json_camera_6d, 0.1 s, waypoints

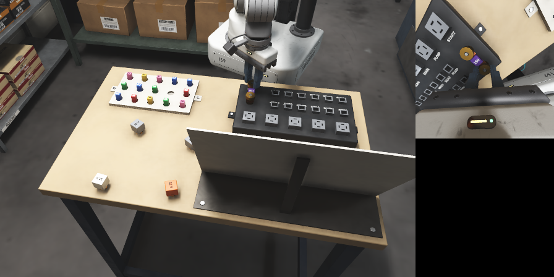R 127 -164 917, 2 65 76, -64 -58 51, 24. Base. Camera 679, -2 -65 -76
{"arm": {"position": [0.127, -0.164, 0.917], "rotation": [-0.769, 0.499, -0.400, -0.639, -0.577, 0.508], "gripper": 0.024}, "base": [0.000, 0.000, 0.000]}

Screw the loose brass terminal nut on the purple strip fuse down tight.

{"arm": {"position": [0.127, -0.164, 0.918], "rotation": [-0.872, 0.385, -0.301, -0.488, -0.658, 0.573], "gripper": 0.000}, "base": [-0.001, 0.000, 0.000]}
